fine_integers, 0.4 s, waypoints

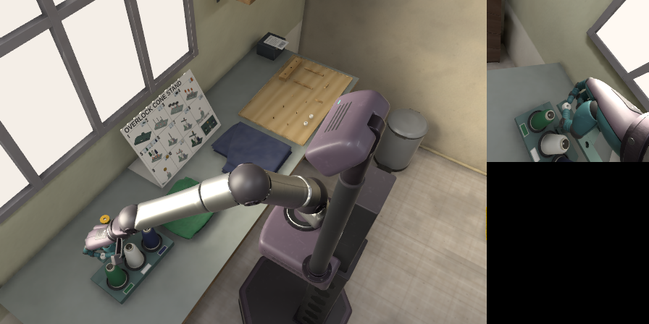R 507 473 222, 6 5 -100, 85 53 8, 5, tips 19 32 106, 19 60 109, 6 45 62, -10 43 56, -22 42 51. Base. Camera -122 676 1363, 32 -51 -79, -84 -54 1
50663,47282,22205,15139,27234,1150,525,1884,3209,10631,1900,6009,10860,626,4458,6240,-1026,4281,5614,-2192,4167,5108,0,0,0

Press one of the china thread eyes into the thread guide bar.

50625,46838,24032,15203,27207,1074,1921,1762,2289,10728,1731,7071,10796,626,4358,6840,-1026,4131,5914,-2196,4105,5419,3,-6,0
